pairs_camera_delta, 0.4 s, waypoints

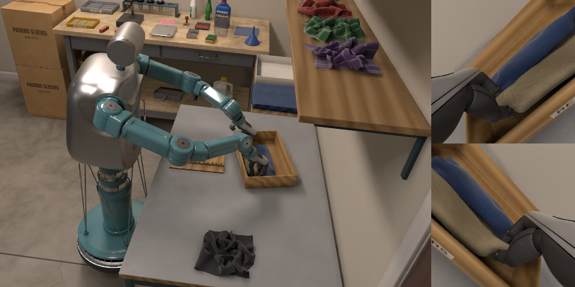R 182 139 1733, -13 80 58, 98 0 22, 1, tips 15 34 125, 21 50 126, 2 50 126. L 153 9 1904, -14 80 58, -98 -4 -17, 1, tips 15 -34 125, 22 -52 126, 2 -50 125. Base. Camera 1960, 6 -80 -59

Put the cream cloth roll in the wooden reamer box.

R: position x=-1 y=+3 z=+3 rotation rx=+0.1 ry=+0.0 rz=-0.1 grip=-1 thumb thumb_x=+5 thumb_y=+37 thumb_z=-18 index index_x=-4 index_y=-25 index_z=-13 middle middle_x=+3 middle_y=-12 middle_z=-7 | L: position x=-2 y=+3 z=+2 grip=-1 thumb thumb_x=+5 thumb_y=-38 thumb_z=-19 index index_x=-4 index_y=+26 index_z=-13 middle middle_x=+3 middle_y=+11 middle_z=-6
